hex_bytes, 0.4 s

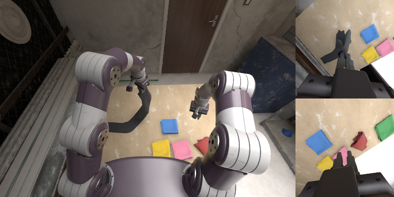R 308 702 405, 14 99 -2, 92 -13 -36, 16. L -36 572 509, 7 99 16, 74 6 -67, 5. Base. Head 0 52. Camera 1783, 0 79 62, 100 0 0

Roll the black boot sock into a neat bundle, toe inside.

800800800800800800D489147E487F812872A79EDD800800800800800
